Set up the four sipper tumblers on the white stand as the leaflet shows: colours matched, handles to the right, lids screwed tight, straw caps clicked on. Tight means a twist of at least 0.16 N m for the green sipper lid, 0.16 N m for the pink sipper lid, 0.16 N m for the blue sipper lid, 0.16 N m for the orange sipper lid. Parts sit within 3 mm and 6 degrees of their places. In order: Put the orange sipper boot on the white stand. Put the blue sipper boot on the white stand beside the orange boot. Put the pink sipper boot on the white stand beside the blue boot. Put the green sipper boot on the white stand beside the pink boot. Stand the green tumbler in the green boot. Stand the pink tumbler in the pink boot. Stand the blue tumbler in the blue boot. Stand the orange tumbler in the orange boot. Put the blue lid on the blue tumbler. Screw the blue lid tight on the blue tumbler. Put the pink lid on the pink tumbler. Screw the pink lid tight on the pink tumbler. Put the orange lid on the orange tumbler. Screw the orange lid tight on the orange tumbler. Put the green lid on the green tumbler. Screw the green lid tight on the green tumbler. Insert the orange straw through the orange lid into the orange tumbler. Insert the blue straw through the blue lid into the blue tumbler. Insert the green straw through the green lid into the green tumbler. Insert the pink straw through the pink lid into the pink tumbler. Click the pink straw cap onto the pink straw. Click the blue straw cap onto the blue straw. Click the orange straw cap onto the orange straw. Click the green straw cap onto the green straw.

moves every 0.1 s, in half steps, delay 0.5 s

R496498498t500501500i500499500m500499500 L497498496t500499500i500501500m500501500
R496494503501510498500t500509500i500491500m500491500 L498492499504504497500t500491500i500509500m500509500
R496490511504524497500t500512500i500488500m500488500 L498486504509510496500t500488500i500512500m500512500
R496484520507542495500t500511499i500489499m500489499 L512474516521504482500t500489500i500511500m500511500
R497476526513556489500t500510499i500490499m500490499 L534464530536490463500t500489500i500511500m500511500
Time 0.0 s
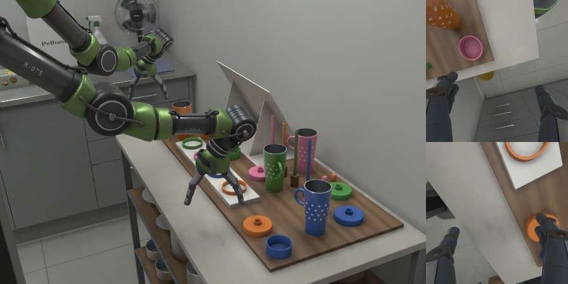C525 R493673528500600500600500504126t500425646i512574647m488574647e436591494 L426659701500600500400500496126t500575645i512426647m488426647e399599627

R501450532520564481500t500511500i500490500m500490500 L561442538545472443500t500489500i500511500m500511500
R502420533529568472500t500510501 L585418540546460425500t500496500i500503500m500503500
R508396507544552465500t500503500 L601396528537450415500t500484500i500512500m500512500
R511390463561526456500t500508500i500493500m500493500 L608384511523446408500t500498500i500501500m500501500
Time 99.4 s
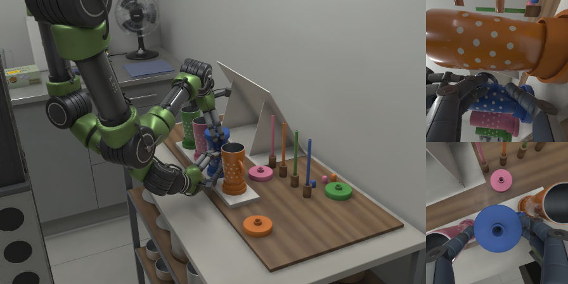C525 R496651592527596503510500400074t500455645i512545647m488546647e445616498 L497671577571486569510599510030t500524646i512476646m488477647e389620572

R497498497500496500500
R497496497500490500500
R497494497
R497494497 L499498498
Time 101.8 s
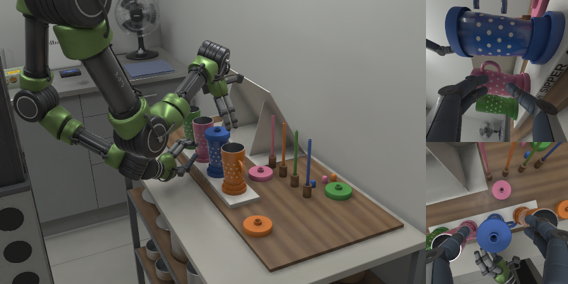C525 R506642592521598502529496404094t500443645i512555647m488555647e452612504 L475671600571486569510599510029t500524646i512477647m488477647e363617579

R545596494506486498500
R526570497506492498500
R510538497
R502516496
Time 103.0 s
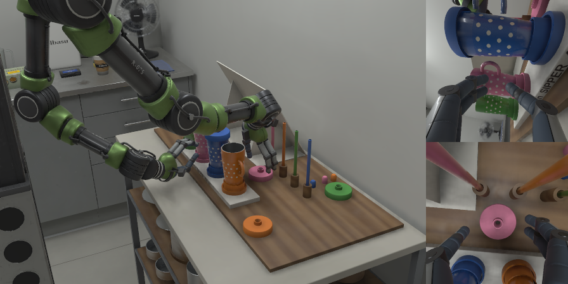C525 R530678591514598510556500417095t500443645i512555647m488555647e472601512 L476671600571486569510599510029t500524646i512477647m488477647e363617579

R497544497t500506500i500495500m500496500
R497536497t500506500i500495500m500496500
R499522496t500506500i500495500m500496500
Rt500505500i500495500m500495500
Rt500501500i500499500
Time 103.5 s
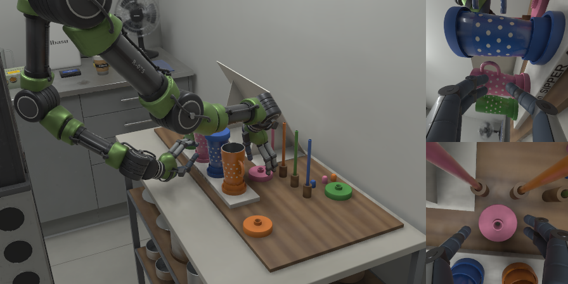C525 R530681591514599510556500417088t500447645i512552647m488553647e473600513 L476672600571486569510599510029t500524646i512477647m488477647e363617579

R497502497m500495500
hold
Rm500495500
Rt500504500i500497500m500498500
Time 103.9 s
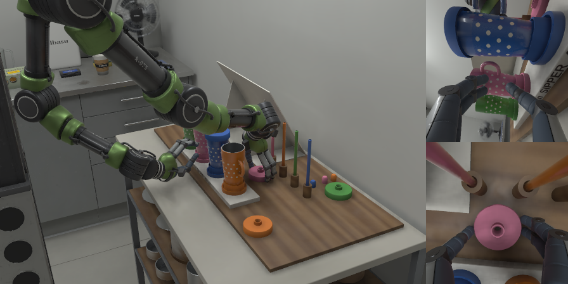C525 R530688591514599510556500417077t500454645i512547647m488548647e476598515 L476672600571486569510599510029t500524646i512477647m488477647e363617579

Rt500510500i500493500m500494500
Rt500515499i500489500m500490500
Ri500488500m500489500
R497502497t500514499i500487500m500487500
hold
R497496497t500514499
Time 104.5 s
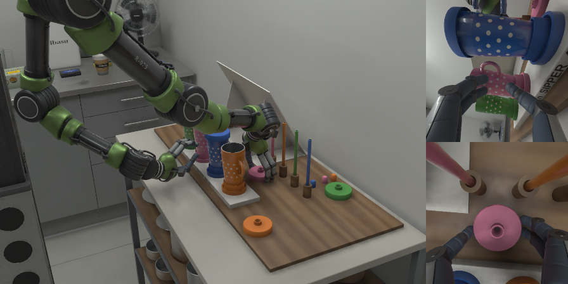C525 R530688591514598510556500417075t500454645i512546646m488546647e476597515 L476671600571486569510599510029t500524646i512477647m488477647e363617579

R497482497m500488499
R499454498502496499500
R499414498505492496500
R494380499514482489500
R489358499523470478500
R481348505530458470500
R475346513532448463500
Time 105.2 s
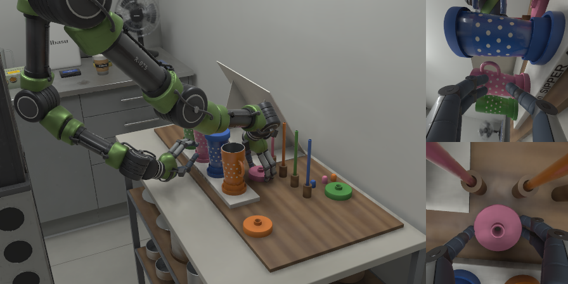C525 R530687591514598510556500417073t500456645i512546647m488545647e475598515 L476672600571486569510599510029t500524646i512477647m488477647e363617579

R462352526529444463500
R446362542525442464500
R429374556516444472500
R411392568508446481500
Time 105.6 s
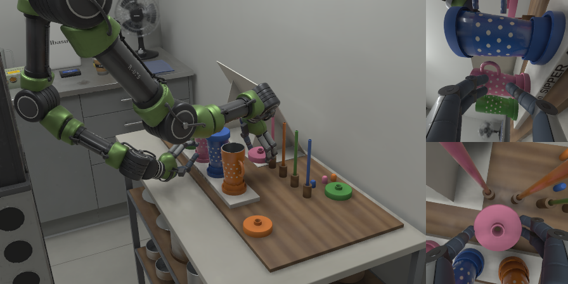C525 R529667592520596520565502424073t500456645i512546647m488545647e469605508 L476671600571486569510599510029t500524646i512477647m488477647e363617579

R395412574495450491500
R382432577483454501500
R372458574472460510500
R367488568461464516500
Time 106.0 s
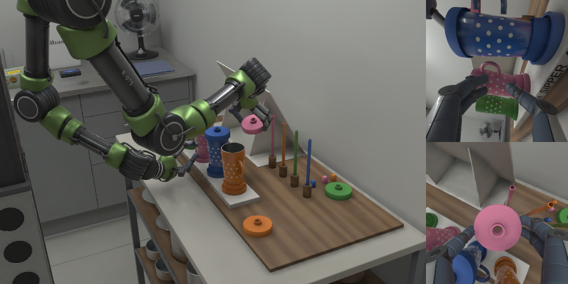C525 R523643597529585543585497448073t500456645i512546647m488545647e463609503 L476671600571486569510599510029t500524646i512477647m488477647e363617579

R377528555456468518500
R402566539454472517500
R434584521460480515500
R465576508472486510500
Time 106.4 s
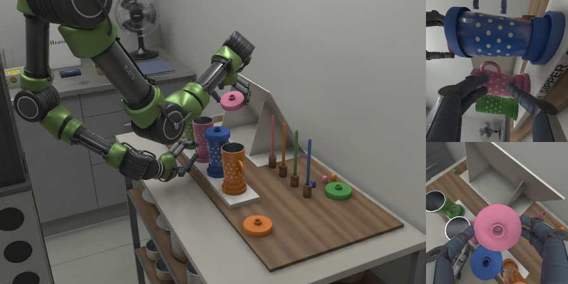C525 R506629610521586547596491474073t500456645i512546647m488545647e462606511 L476671600571486569510599510029t500524646i512477647m488477647e363617579

R484552500485492507500
R495526497
hold
R497502497500500500500
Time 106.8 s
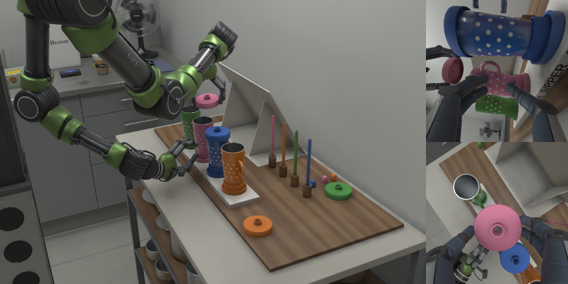C525 R487635619505596527600497493073t500456645i512546647m488545647e462597526 L476672600571486569510599510029t500524646i512477647m488477647e363617579

hold
hold
R499508496 L511498504
R501518494 L526498510
